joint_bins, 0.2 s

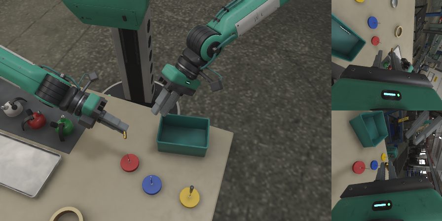R joints 98 15 -114 97 -57 5 62, 568 185 165, 12 89 -45, 8 44 89, 10. L joints -25 111 20 130 87 -29 99, 528 286 223, 56 -43 -71, 46 -55 70, 26. Torso joints 639. Camera 925 379 791, -57 -11 -81, -19 98 0

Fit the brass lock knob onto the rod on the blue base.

137 118 116 122 154 117 158 21 134 129 126 130 122 120 137 60 128
